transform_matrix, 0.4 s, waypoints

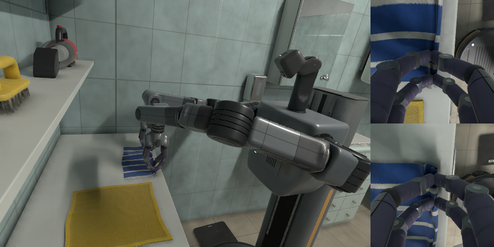R 499 -474 890, 3 0 -100, -100 -2 -3, 0, tips 22 -3 176, 22 9 177, -22 11 177, -22 -6 176. L 504 -278 890, 3 0 -100, -100 6 -3, 0, tips 22 4 176, 22 -8 177, -22 -5 176, -22 7 177. Camera 690 588 1445, -32 -88 -35, -95 30 11
right matrix: 0.017 -0.999 0.028 0.499 -1.000 -0.018 -0.003 -0.474 0.003 -0.028 -1.000 0.890; gripper: 0.000; thumb: 0.022 -0.003 0.176; index: 0.022 0.009 0.177; middle: -0.022 0.011 0.177; ring: -0.022 -0.006 0.176
left matrix: -0.056 -0.998 0.034 0.504 -0.998 0.056 -0.003 -0.278 0.001 -0.034 -0.999 0.890; gripper: 0.000; thumb: 0.022 0.004 0.176; index: 0.022 -0.008 0.177; middle: -0.022 -0.005 0.176; ring: -0.022 0.007 0.177

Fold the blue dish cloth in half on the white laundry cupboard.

right matrix: 0.017 -0.999 0.027 0.493 -1.000 -0.017 -0.003 -0.474 0.004 -0.027 -1.000 0.890; thumb: 0.022 0.022 0.161; index: 0.022 -0.030 0.154; middle: -0.022 -0.027 0.154; ring: -0.022 0.029 0.153
left matrix: -0.056 -0.998 0.034 0.502 -0.998 0.056 -0.003 -0.278 0.001 -0.034 -0.999 0.891; thumb: 0.022 -0.022 0.161; index: 0.022 0.029 0.154; middle: -0.022 0.029 0.154; ring: -0.022 -0.030 0.153
